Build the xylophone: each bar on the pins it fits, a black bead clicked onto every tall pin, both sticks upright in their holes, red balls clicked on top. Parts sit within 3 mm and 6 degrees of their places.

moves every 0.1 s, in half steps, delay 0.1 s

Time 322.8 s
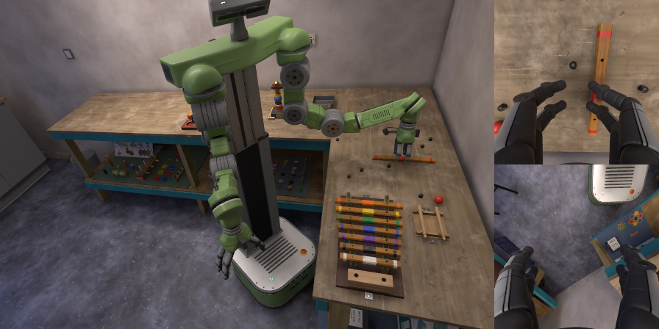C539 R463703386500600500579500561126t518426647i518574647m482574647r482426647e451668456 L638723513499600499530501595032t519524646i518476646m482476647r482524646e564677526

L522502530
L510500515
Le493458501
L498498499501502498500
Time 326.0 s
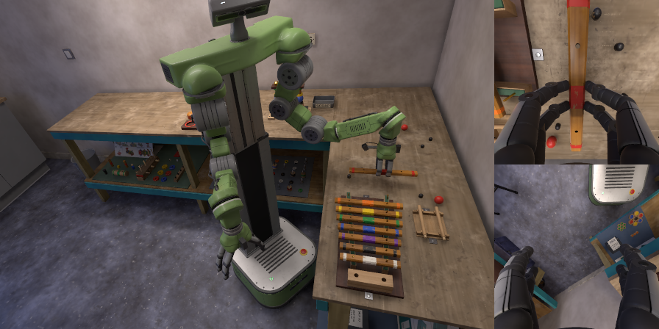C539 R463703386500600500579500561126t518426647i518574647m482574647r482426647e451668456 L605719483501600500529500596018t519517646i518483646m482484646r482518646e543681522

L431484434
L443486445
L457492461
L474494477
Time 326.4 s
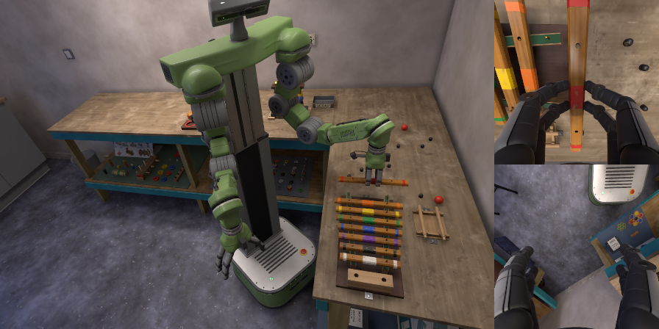C539 R463703386500600500579500561126t518426647i518574647m482574647r482426647e451668456 L590715469501600500528499596018t519517646i518483646m482484646r482518646e539680520

L486496488
L495498497
hold
hold
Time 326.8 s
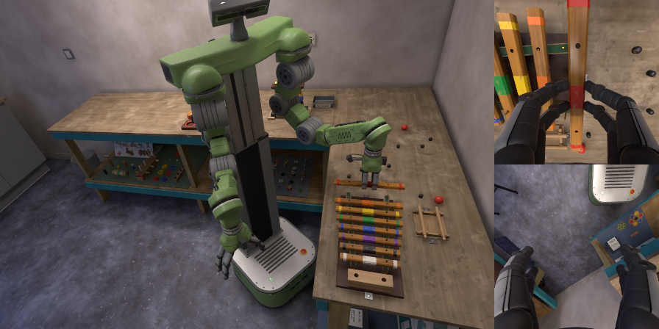C539 R463703386500600500579500561126t518426647i518574647m482574647r482426647e451668456 L586715465500600500528500596018t519517646i518483646m482484646r482518646e538680519

hold
hold
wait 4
L493498478
L489498458e510490476
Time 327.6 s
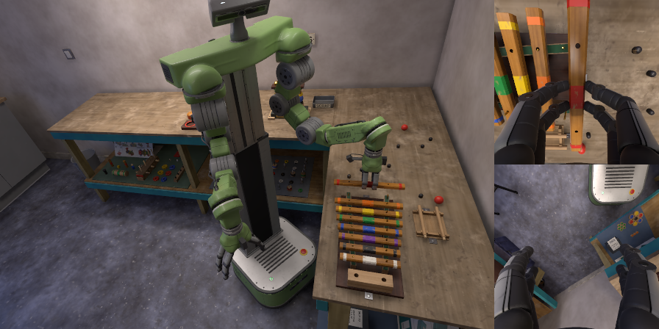C539 R463703386500600500579500561126t518426647i518574647m482574647r482426647e451668456 L586715465500600500528500596018t519517646i518483646m482484646r482518646e538680519

Re500502500 L490500468e507486483
Re500504500 L497502489e500492496
Re500504500 L499504502e499498502
L498506504e500502500
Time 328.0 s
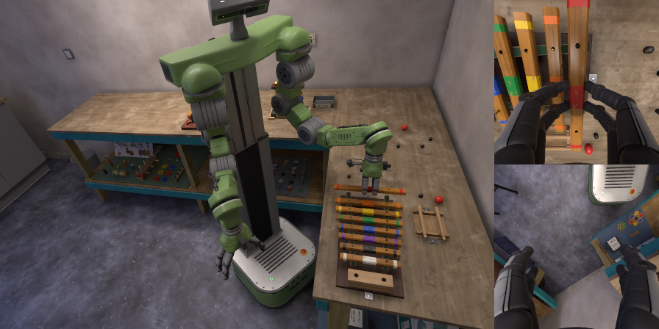C539 R463703386500600500579500561126t518426647i518574647m482574647r482426647e451668456 L585715459500600500528500596018t519517646i518483646m482484646r482518646e540678516

L498514504e500508500
L499520502e498510504
L500514500e499506502
Le499502502
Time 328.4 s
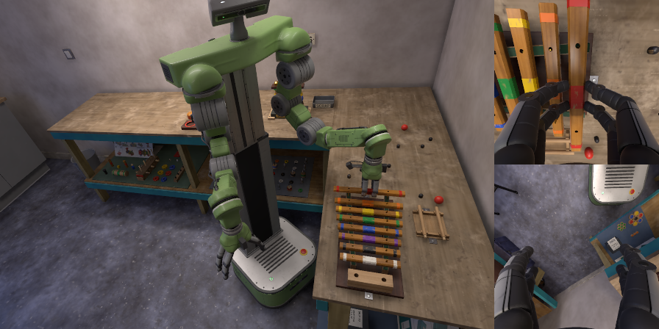C539 R463703386500600500579500561126t518426647i518574647m482574647r482426647e451668456 L585719459500600500528500596018t519517646i518483646m482484646r482518646e539680517

hold
hold
L500508504
L500518504
L499522502
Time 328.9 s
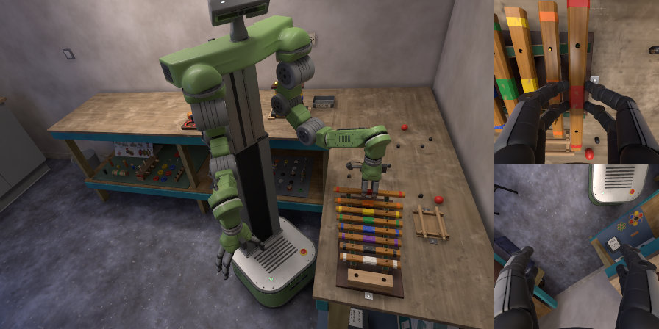C539 R463703386500600500579500561126t518426647i518574647m482574647r482426647e451668456 L585720459500600500528500596018t519517646i518483646m482484646r482518646e539680517

L500518500t500488495i500516494m500516494r500483493
L500512500t500496498i500506498m500506498r500494498
L499506502t500501500i500499500m500499500r500501500
L498504504t500501500i500499500m500499500r500501500
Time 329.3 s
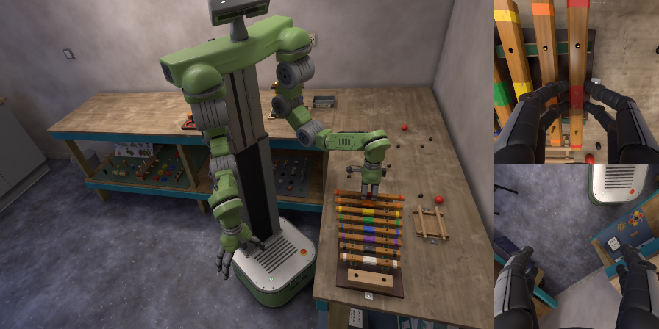C539 R463703386500600500579500561126t518426647i518574647m482574647r482426647e451668456 L585724459500600500528500596019t519518646i518483646m482483646r482518646e539683517

Lt500501500i500498500m500498500r500501500
Lt500502500i500498500m500498500r500502500
Lt500503500i500496500m500496500r500503500
Li500495500m500495500
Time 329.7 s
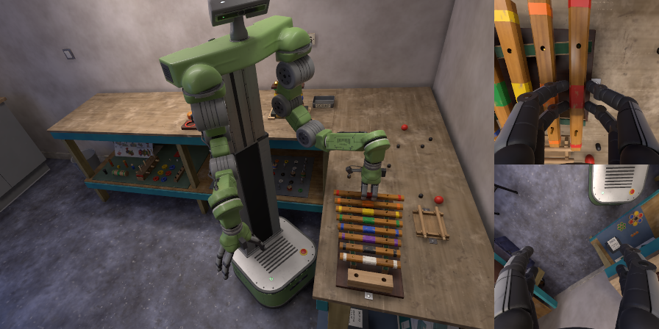C539 R463703386500600500579500561126t518426647i518574647m482574647r482426647e451668456 L585724459500600500528500596023t519520646i518481646m482482646r482521646e539683517

hold
Li500494501m500495501
L498490499m500495501
L498462499i500494501m500494501
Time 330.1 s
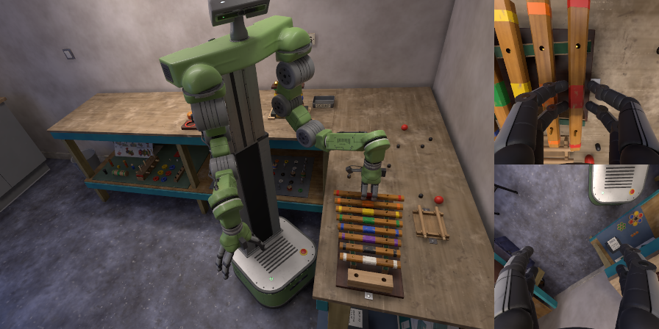C539 R463703386500600500579500561126t518426647i518574647m482574647r482426647e451668456 L585724460500600500528500596027t519523646i518480645m482480646r482523646e539683517

L510446510501500498500
L540456539500494496500i500500501m500499500
L567478565499488493500t500497500i500504500m500504500r500497500
L582494575498486490500m500505500
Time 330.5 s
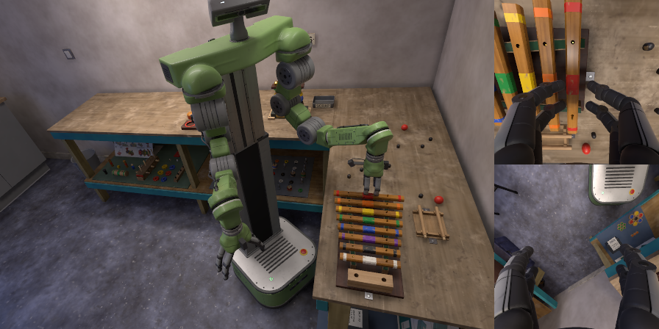C539 R463703385500600500579500561126t518426647i518574647m482574647r482426647e451668456 L589716463501600500527500596032t519523646i518475646m482475647r482523646e540678518

L584504576498486490500i500503499m500503499r500497499
L584508576498486490500t500494498i500510497m500509497r500490497
L585508575499486488500t499500500i500500501m500501500r500500501
L582508575499484488500t500496499i500506499m500506499r500494499
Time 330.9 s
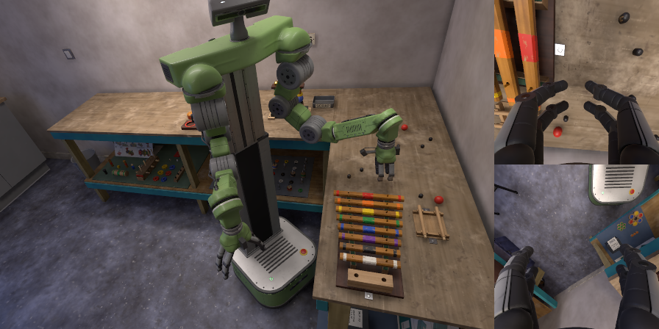C539 R463703386500600500579500561126t518426647i518574647m482574647r482426647e451668456 L607716478508600498516500599022t519519646i518480646m482481645r482518645e543680521

L582508575499484488500t500503501i500497501m500497501r500504501
L582508575499486488500m500497501
L584508576499486488500i500497501r500504501
L584510576502484488500
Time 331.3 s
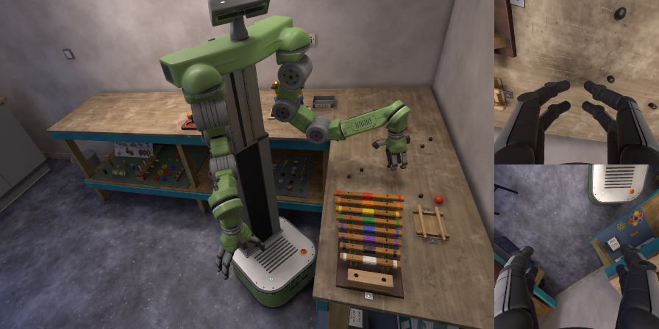C539 R463703386500600500579500561126t518426647i518574647m482574647r482426647e451668456 L625718494515599499506500600022t518519646i518481646m482482646r482518646e549683523

L585508575502484488500
L583508574501486489500
L582508575501486489500
L582508575502486488500
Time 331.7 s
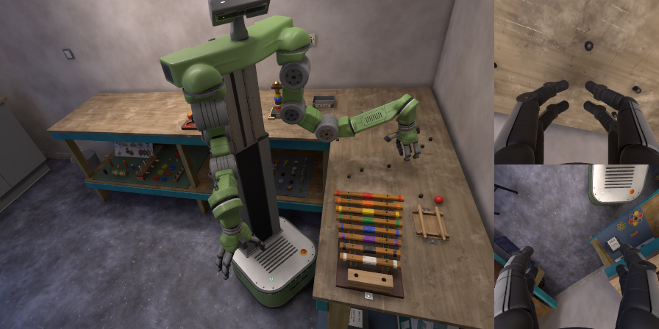C539 R463703386500600500579500561126t518426647i518574647m482574647r482426647e451668456 L644720510522598501494500600024t518520646i518480646m482480646r482520646e558683525

L583506574502484488500
L583506574502484488500
L583506574502486488500
L583508574502486488500
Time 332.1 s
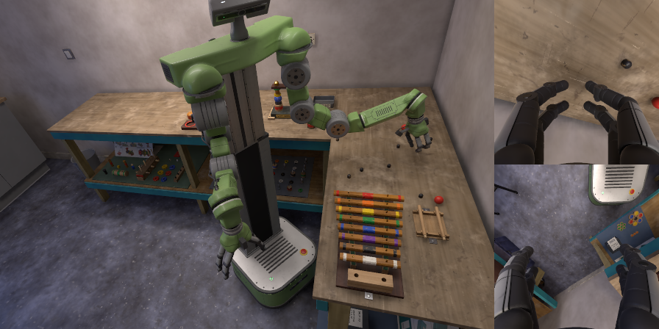C539 R463703386500600500579500561126t518426647i518574647m482574647r482426647e451668456 L662722526529596505483500599024t518520646i518480647m482480646r482520646e569681529

L583508574502486488500
L584506572502486488500
L580504567502486488500
L567504558503488490500
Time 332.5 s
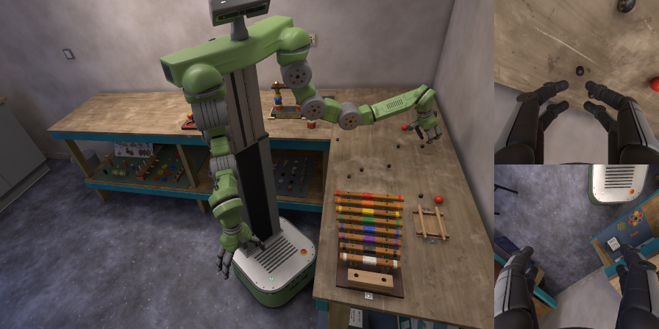C539 R463703386500600500579500561126t518426647i518574647m482574647r482426647e451668456 L680724542535593510473500596024t518520646i518480647m482480646r482520646e582675534

L551502545502490492500
L532500529501494494500
L517498516500496496500
hold
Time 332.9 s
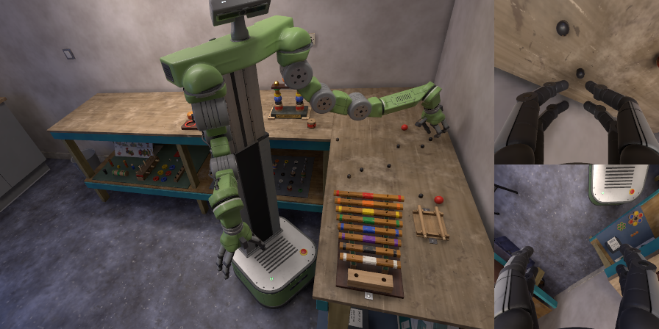C539 R463703386500600500579500561126t518426647i518574647m482574647r482426647e451668456 L692725553538591514467500594024t518520646i518480647m482480646r482520646e591668538

L500496500501500498500
hold
hold
L496498498
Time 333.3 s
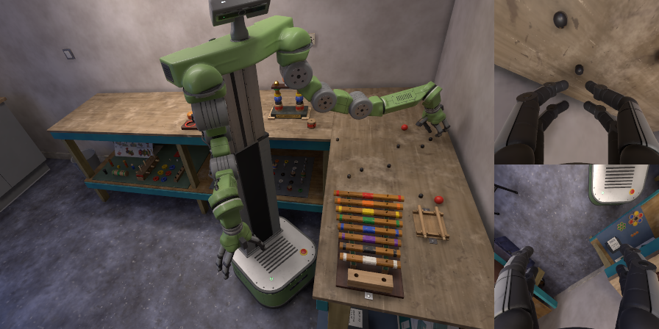C539 R463703386500600500579500561126t518426647i518574647m482574647r482426647e451668456 L693725553539591514466500594024t518520646i518480647m482480646r482520646e592667538

hold
hold
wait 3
L495516504
L492534507t500498500i500503500m500502500r500498500
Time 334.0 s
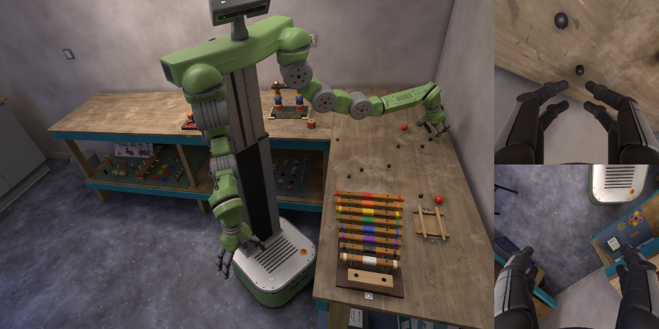C539 R463703386500600500579500561126t518426647i518574647m482574647r482426647e451668456 L693725553539591514466500594024t518520646i518480647m482480646r482520646e592668538

L492538507t500492500i500505500m500508500r500495500
L496530503t500496500i500505500m500504500
L497518501t500496500i500505500m500505500r500495500
Lt500496500i500505500m500504500r500495500e498490499
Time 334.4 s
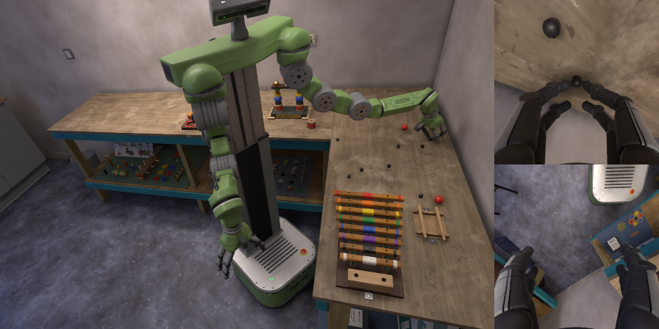C539 R463703386500600500579500561126t518426647i518574647m482574647r482426647e451668456 L692733554539591514466500594015t518515646i518484647m482485646r482516646e591669538

L496502500t500498500i500502500m500504500
Lt500498499i500505498m500503499r500497499
Lt500496497i500508496m500505497r500495497
Lt500496498i500508497
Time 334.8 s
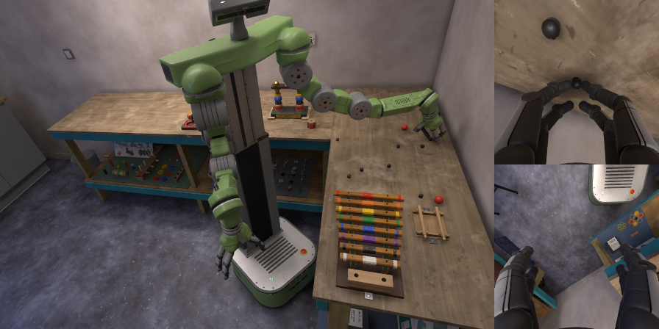C539 R463703386500600500579500561126t518426647i518574647m482574647r482426647e451668456 L693733554539591514466500594013t518514647i518485647m482489646r482512646e591668538

Lt500494498i500508497m500505498r500495498
Li500508498
L494498499m500502500r500498500
L489476492
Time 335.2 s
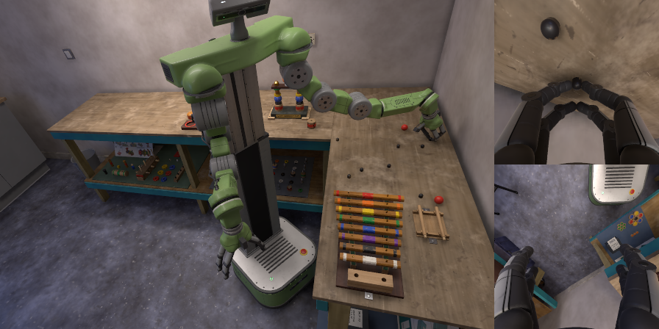C539 R463703386500600500579500561126t518426647i518574647m482574647r482426647e451668456 L693733554539591514466500594011t518513646i518486646m482493644r482507644e591668538

L481454481
L462448457t500495499m500501500r500499500
L438458433500502500500r500498499
L427470420
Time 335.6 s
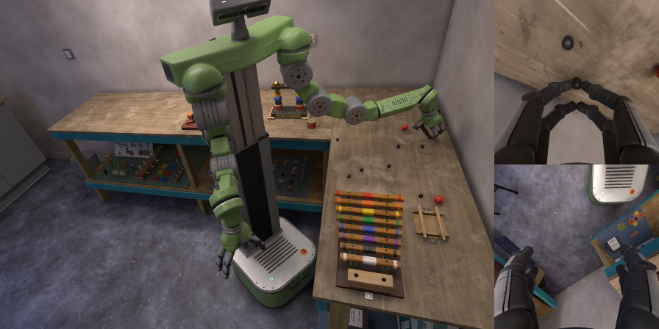C539 R463703386499600500579500561126t518426647i518574647m482574647r482426647e451668456 L687726548539591514466500594011t518514647i518486647m482493644r482507645e586672536

L427480416500504500500t500494498
L427486416m500502499
L426486418
L424486417500502500500
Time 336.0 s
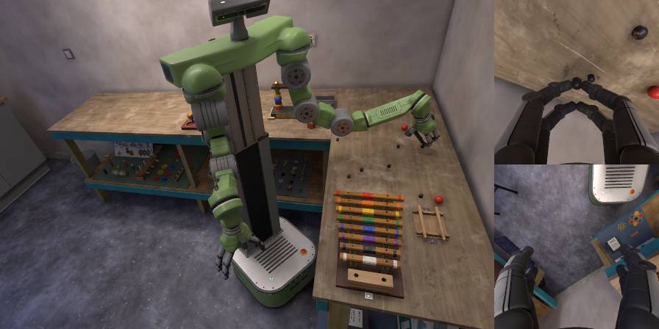C539 R463703386500600500579500561126t518426647i518574647m482574647r482426647e451668456 L671721530540591513468500595011t518513647i518486647m482493644r482507644e572680529

L425486415
L425486415499502502500
L425486415501504503500
L425486415
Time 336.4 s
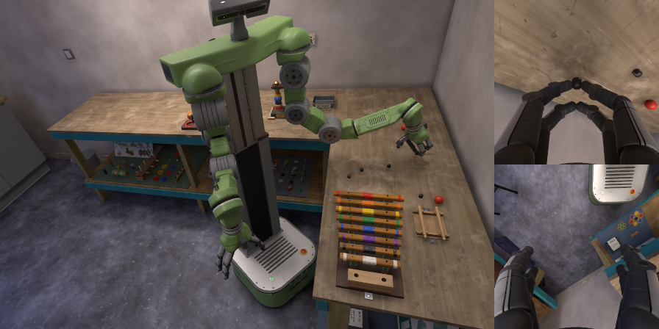C539 R463703386500600500579500561126t518426647i518574647m482574647r482426647e451668456 L655719512541590513470500595011t518513647i518486647m482493644r482507644e560685524

L427486416499502502500
L426488418499502502500
L424488417499502502500
L425486415500504500500
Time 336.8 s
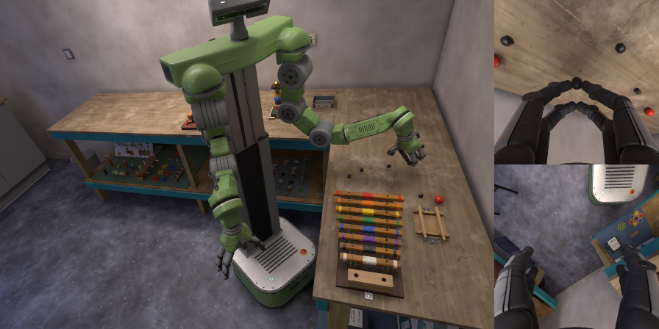C539 R463703386500600500579500561126t518426647i518574647m482574647r482426647e451668456 L640716494540591512472499596011t518513647i518486647m482493644r482507644e551686520

L427486416
L427486416499502502500
L426486418499502502500
L426488418
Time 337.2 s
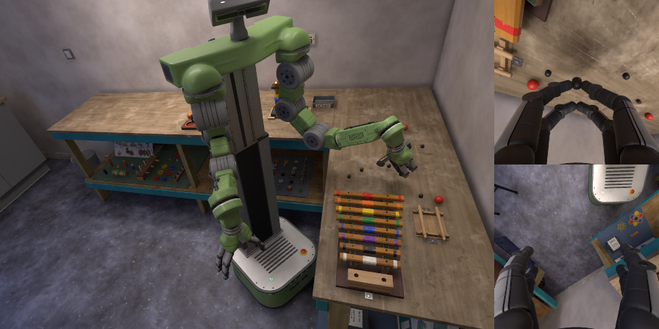C539 R463703386500600500579500561126t518426647i518574647m482574647r482426647e451668456 L624713476541591512473500596011t518513647i518486647m482493644r482507644e545686516

L430488419499502502500
L437488430499504502500
L449490443t500495498i500507498m500501500r500499500
L466494462m500499500r500500501
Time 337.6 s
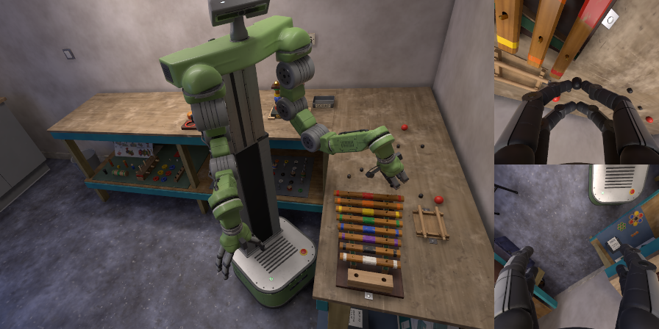C539 R463703386500600500579500561126t518426647i518574647m482574647r482426647e451668456 L609711460541591511475499597011t518513647i518486647m482493644r482507644e543684511

L481496481t500496498i500506498r500501500
L492498494r500501500
hold
hold
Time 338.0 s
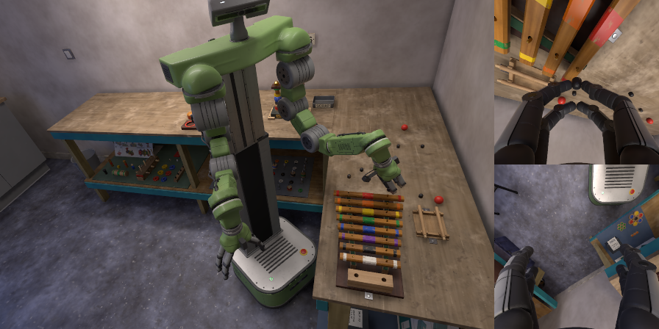C539 R463703386500600500579500561126t518426647i518574647m482574647r482426647e451668456 L606710455541591511475500597012t518513646i518486647m482492644r482508645e542683508

hold
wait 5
L500506504
L500514504
L500522504498502499500
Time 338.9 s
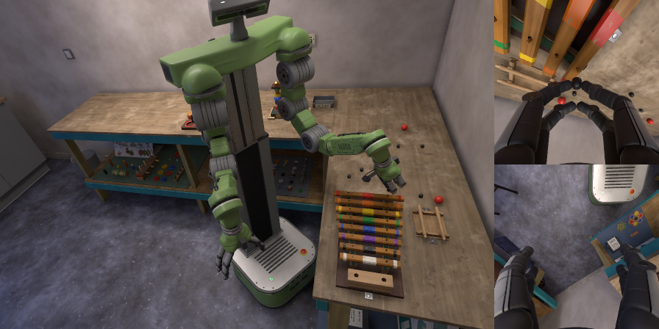C539 R463703386500600500579500561126t518426647i518574647m482574647r482426647e451668456 L606711455540591511475500597012t518513646i518486647m482492644r482508645e542684509

L499524502
L499522502500500500500
L499514502
L499508502
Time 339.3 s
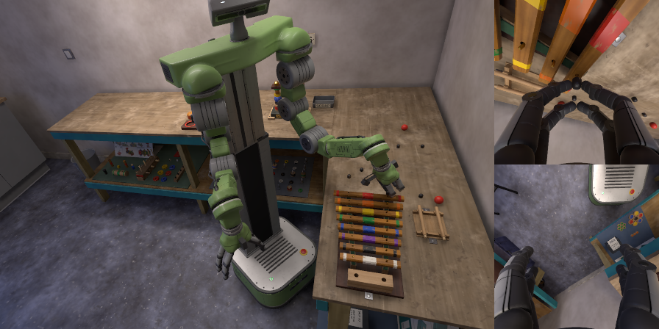C539 R463703386500600500579500561126t518426647i518574647m482574647r482426647e451668456 L606716456541591510476500597012t518513646i518486647m482492644r482508645e541686510

hold
hold
hold
L501502503t500498499i500503499
L501504503t500499500i500501500
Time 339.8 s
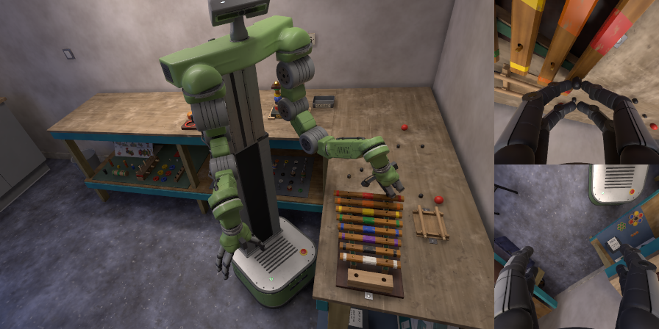C539 R463703386500600500579500561126t518426647i518574647m482574647r482426647e451668456 L606717456541591510476500597012t518513646i518486647m482492644r482508645e541687510

Lt500501500i500499500m500499500r500501500
L499500502t500502500i500498500m500498500r500502500
Lt500502500i500498500m500497500r500503500
Lt500503500i500497500m500496500r500504500
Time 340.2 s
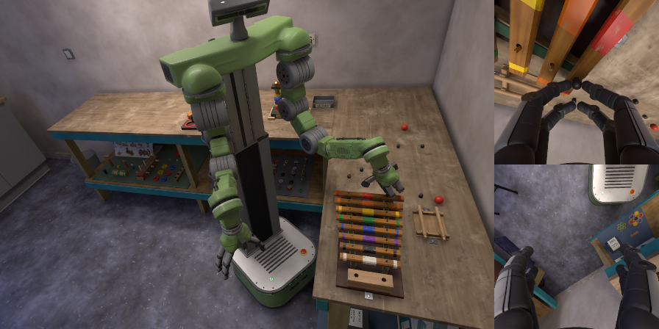C539 R463703386500600500579500561126t518426647i518574647m482574647r482426647e451668456 L606718456541591510476500597015t518515647i518484647m482491644r482509645e541687510

Lt500504500i500496500m500492501r500508501
Lm500492502r500508502
L499498502t500502500
L503482506m500496501r500504501
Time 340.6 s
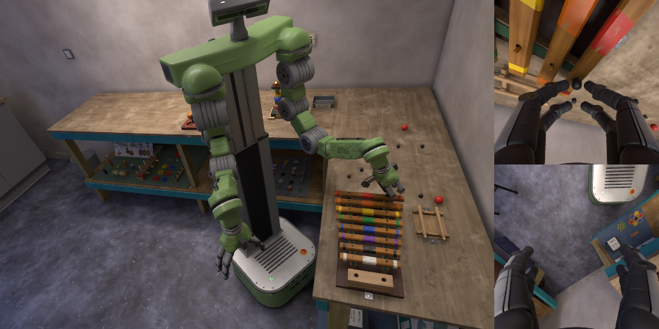C539 R463703386500600500579500561126t518426647i518574647m482574647r482426647e451668456 L606718456541591510476500597022t518519647i518481647m482484645r482516646e541687510

L509462514
L529464536499498502500
L553482562499494506500i500500499
L565500582497492510500
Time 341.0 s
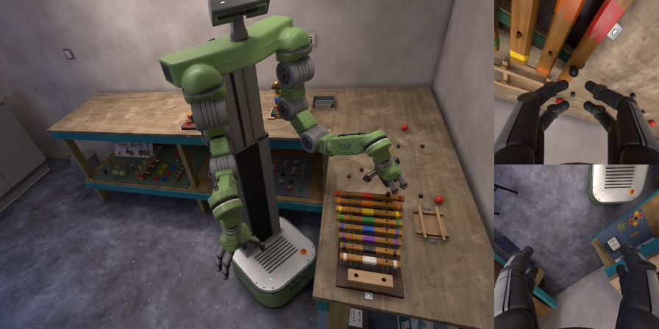C539 R463703386500600500579500561126t518426647i518574647m482574647r482426647e451668456 L609712459540591510476500597024t518520647i518480647m482481646r482520647e542685511

L566508589497492510500
L561510594498492508500
L553508596499492506500
L543508598499492506500
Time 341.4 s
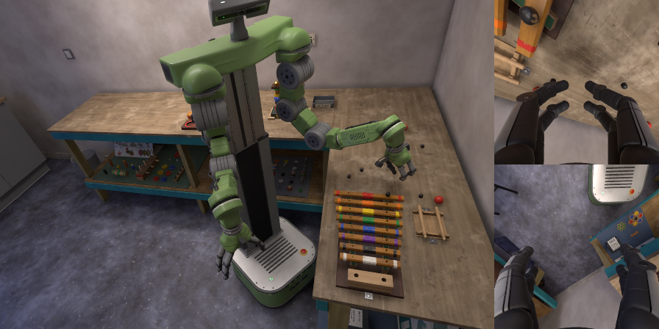C539 R463703386500600500579500561126t518426647i518574647m482574647r482426647e451668456 L623714477533594510470500595024t518520647i518480646m482480646r482520647e547685515

L537510601496492507500
L530510605496492507500
L522510607499492506500
L512510609499494506500
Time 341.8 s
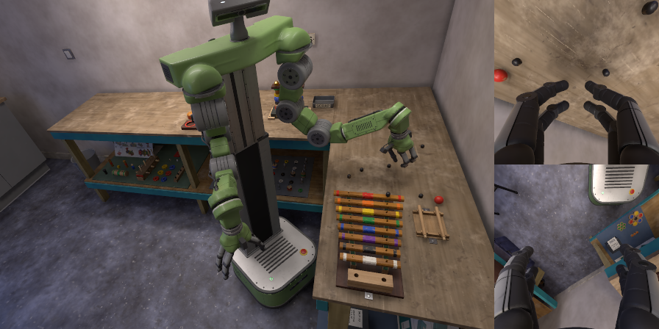C539 R463703386500600500579500561126t518426647i518574647m482574647r482426647e451668456 L631716499527596509465501594024t518520647i518480646m482480646r482520647e550686522

L504510607498494508500
L496510606498492508500
L486510608498492508500
L478510606498492508500
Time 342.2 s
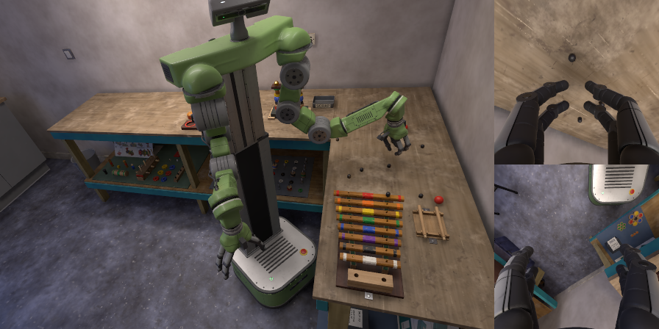C539 R463703386500600500579500561126t518426647i518574647m482574647r482426647e451668456 L633718522521597508460501592024t518520647i518480646m482480646r482520647e549686528

L468510603498492508500
L458510600496492507500e477496522
L451510596496492507500
L444510593498492508500
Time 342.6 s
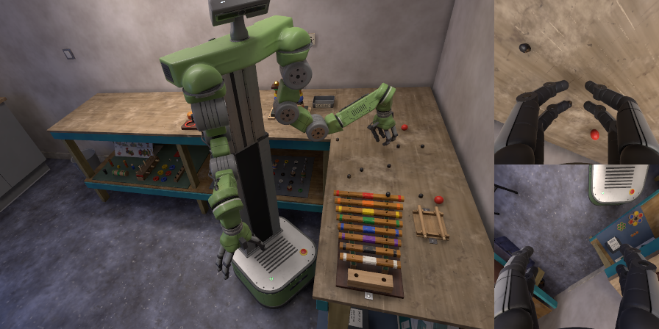C539 R463703386500600500579500561126t518426647i518574647m482574647r482426647e451668456 L626721544515599506455501589024t518520647i518480646m482480646r482520647e545686533

L436510586498492508500
L428512580498492508500
L422512574498492508500
L414512568497492510500
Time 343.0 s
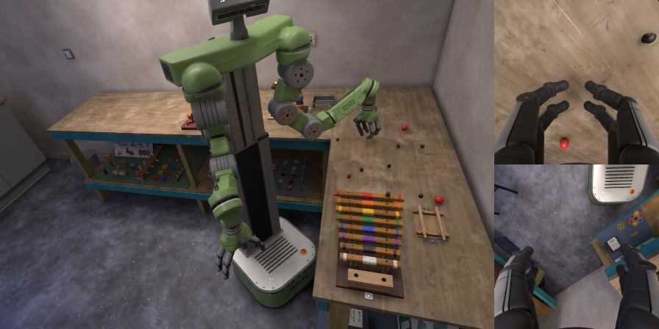C539 R463703386500600500579500561126t518426647i518574647m482574647r482426647e451668456 L613723563509599504450501587024t518520647i518480646m482480646r482520647e539686536

L410512559495492509500
L417510546495492509500
L429508535498494508500
L449508523499496506500
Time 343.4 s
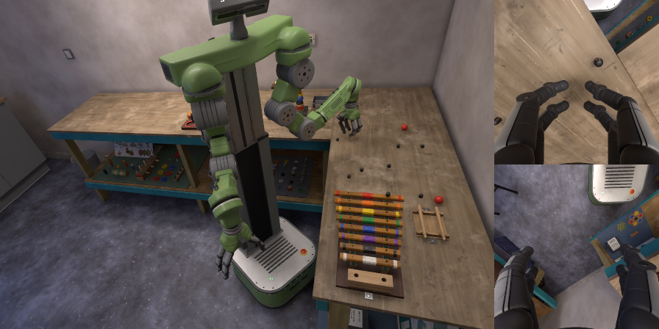C539 R463703386500600500579500561126t518426647i518574647m482574647r482426647e451668456 L595726575503600501445501583024t518520647i518480646m482480646r482520647e531685534

L468504513500496504500
L484502505
hold
hold
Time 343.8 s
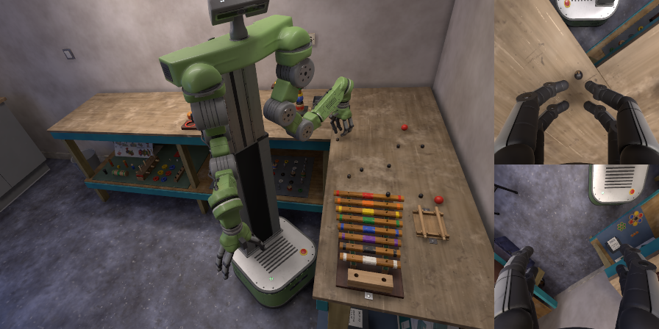C539 R463703386500600500579500561126t518426647i518574647m482574647r482426647e451668456 L587727578501600500443500582024t518520647i518480646m482480646r482520647e528684533

L499500502
hold
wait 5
L494518499e496518498
L489534499t500497500i500502500m500502500r500497500
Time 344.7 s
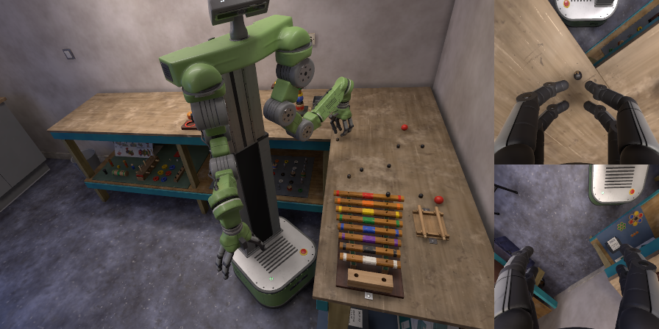C539 R463703386500600500579500561126t518426647i518574647m482574647r482426647e451668456 L587727578500600500443500582024t518520647i518480646m482480646r482520647e528684533

L493540501t500495500i500508500m500504500r500495500
L496532503t500495500i500506500m500504500r500495500
L497520501t500495500m500504500r500495500
Lt500498500m500504500r500495500
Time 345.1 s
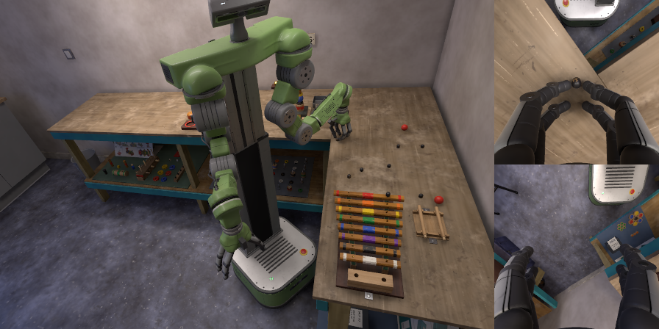C539 R463703386500600500579500561126t518426647i518574647m482574647r482426647e451668456 L586735578500600500443500582014t518515647i518485646m482483646r482516647e527689532

Lt500501500i500499500m500504500r500496500
Lt500498499i500502499m500501499r500498499
Lt500494498i500508498m500505498r500495498
L499500502t500493498i500508497m500505498r500494497
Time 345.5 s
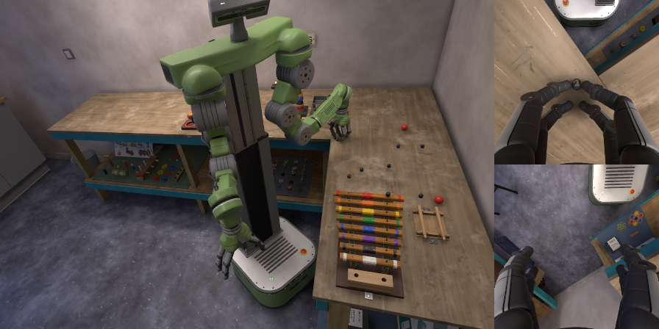C539 R463703386500600500579500561126t518426647i518574647m482574647r482426647e451668456 L586735578500600500443500582014t518515647i518485646m482487646r482511646e527689531

hold
Li500508497
hold
hold
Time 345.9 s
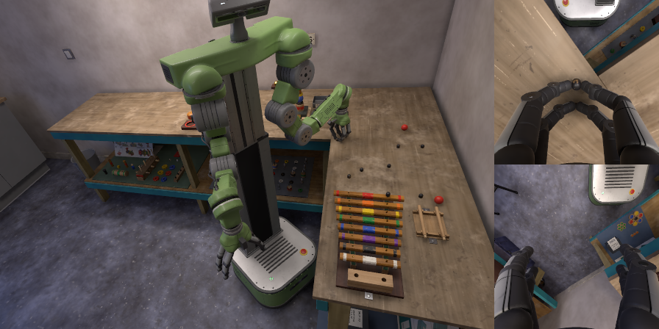C539 R463703386500600500579500561126t518426647i518574647m482574647r482426647e451668456 L585735578500600500443500582011t518513647i518486646m482492644r482506644e527689531

hold
hold
L498502499
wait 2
L507476495
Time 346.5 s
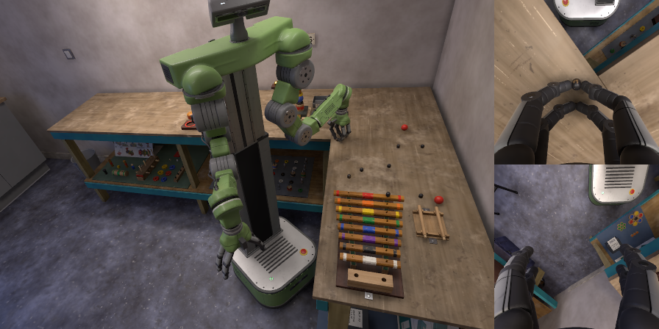C539 R463703386500600500579500561126t518426647i518574647m482574647r482426647e451668456 L585735578500600500443500582011t518513647i518486646m482492644r482506644e527689531

L519454485498502499500
L538452471498514499500
L556464455500526500500
L570474440500534500500
